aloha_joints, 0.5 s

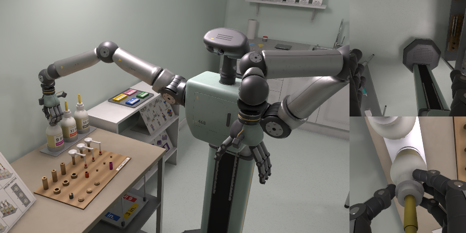R joints -29 122 -43 58 -23 58 3, 309 -837 178, 2 0 -100, -1 100 0, 35, tips 0 -25 144, 23 16 145, 0 29 147, -23 18 145. L joints 163 34 -133 113 -78 54 -119, 425 233 420, 0 0 -100, 0 -100 0, 126, tips 0 76 145, 23 -74 147, 0 -74 147, -23 -74 147. Torso joints 713. Base. Camera 1174 481 940, -75 -49 -44, -56 82 5
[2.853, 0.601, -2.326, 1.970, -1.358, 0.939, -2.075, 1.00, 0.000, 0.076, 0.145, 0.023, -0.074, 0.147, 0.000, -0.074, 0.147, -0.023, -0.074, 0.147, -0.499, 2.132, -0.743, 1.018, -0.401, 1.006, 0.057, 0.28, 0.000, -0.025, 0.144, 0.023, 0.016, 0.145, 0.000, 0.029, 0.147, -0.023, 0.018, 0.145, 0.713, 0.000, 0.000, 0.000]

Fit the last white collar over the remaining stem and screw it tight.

[2.852, 0.599, -2.326, 1.968, -1.358, 0.938, -2.075, 1.00, 0.000, 0.076, 0.145, 0.023, -0.074, 0.147, 0.000, -0.074, 0.147, -0.023, -0.074, 0.147, -0.513, 2.042, -0.488, 0.900, -0.865, 0.928, 0.867, 0.16, 0.000, -0.004, 0.137, 0.023, 0.013, 0.144, 0.000, 0.011, 0.142, -0.023, 0.012, 0.143, 0.713, 0.000, 0.000, 0.000]
